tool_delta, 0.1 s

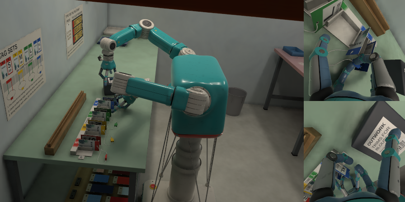R -202 675 1522, 1 100 1, 100 -1 -4, 12, tips 0 -13 111, 92 0 112, 0 12 111, -96 0 108. L -139 758 1381, -76 64 13, -64 -77 4, 2, tips 0 8 111, 76 0 121, 0 -8 111, -76 0 122. Base. Camera 788, 4 46 89, 100 -8 0

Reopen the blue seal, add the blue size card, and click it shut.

R500500500500500500499t500500501i504500496m500500500r500500500 L504500500500500500498t500488489i501500501m500518483r500500500 B500500500
